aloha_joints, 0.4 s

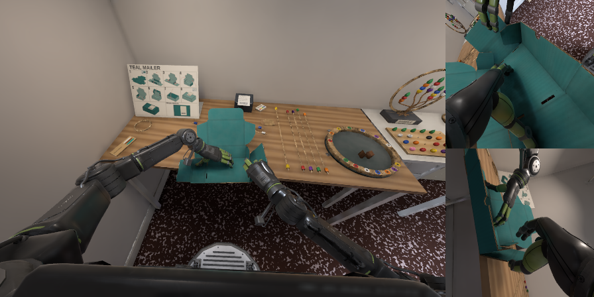R joints 1 40 -41 127 -21 -38 16, 433 -116 888, 73 -9 -67, 50 74 44, 53, tips 14 12 124, 24 80 125, 6 80 126, -10 40 66, -21 39 60. L joints 53 26 -68 73 88 -60 -58, 495 58 799, 2 0 -100, -1 100 0, 96, tips 15 36 106, 21 -130 107, 4 -130 108, -12 -131 104, -31 -125 83. Torso joints 452. Base. Head 2 50. Camera 99 3 1417, 64 2 -77, 4 -100 0
[0.919, 0.457, -1.183, 1.266, 1.532, -1.046, -1.018, 1.00, 0.015, 0.036, 0.106, 0.021, -0.130, 0.107, 0.004, -0.130, 0.108, -0.012, -0.131, 0.104, -0.031, -0.125, 0.083, 0.015, 0.696, -0.714, 2.220, -0.374, -0.661, 0.273, 0.55, 0.014, 0.012, 0.124, 0.024, 0.080, 0.125, 0.006, 0.080, 0.126, -0.010, 0.040, 0.066, -0.021, 0.039, 0.060, 0.452, 0.000, 0.000, 0.000, 0.036, 0.874]

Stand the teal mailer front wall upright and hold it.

[0.928, 0.443, -1.212, 1.252, 1.498, -1.061, -0.992, 1.00, 0.015, 0.036, 0.106, 0.021, -0.130, 0.107, 0.005, -0.121, 0.114, -0.012, -0.131, 0.104, -0.031, -0.125, 0.083, -0.043, 0.603, -0.655, 2.337, -0.312, -0.871, 0.360, 0.35, 0.015, 0.024, 0.124, 0.024, 0.071, 0.125, 0.006, 0.072, 0.125, -0.010, 0.040, 0.065, -0.021, 0.039, 0.059, 0.452, 0.000, 0.000, 0.000, 0.035, 0.874]
